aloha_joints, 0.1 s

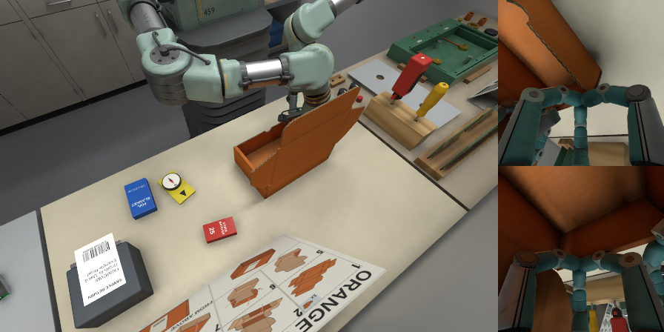R joints 84 14 -88 84 -122 83 105, 558 50 71, 16 31 -94, -54 82 18, 0, tips 0 -9 129, 4 3 129, -8 2 129. L joints 102 22 -113 119 -133 77 -107, 466 41 69, 33 -11 -94, -93 13 -34, 4, tips 0 9 125, 3 -4 130, -14 -9 131. Torso joints 356. Base. Camera 807 -365 578, -46 30 -84, 54 84 1
[1.781, 0.382, -1.975, 2.085, -2.316, 1.347, -1.861, 0.03, 0.000, 0.009, 0.125, 0.003, -0.004, 0.130, -0.014, -0.009, 0.131, 1.471, 0.236, -1.539, 1.460, -2.127, 1.444, 1.838, 0.00, 0.000, -0.009, 0.129, 0.004, 0.003, 0.129, -0.008, 0.002, 0.129, 0.356, 0.000, 0.000, 0.000]

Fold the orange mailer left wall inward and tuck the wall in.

[1.781, 0.389, -1.976, 2.069, -2.297, 1.337, -1.882, 0.01, 0.000, 0.013, 0.132, 0.003, -0.002, 0.130, -0.009, -0.005, 0.130, 1.472, 0.235, -1.544, 1.465, -2.136, 1.445, 1.848, 0.05, 0.000, -0.013, 0.131, 0.010, 0.005, 0.131, -0.012, 0.002, 0.131, 0.355, 0.000, 0.000, 0.000]
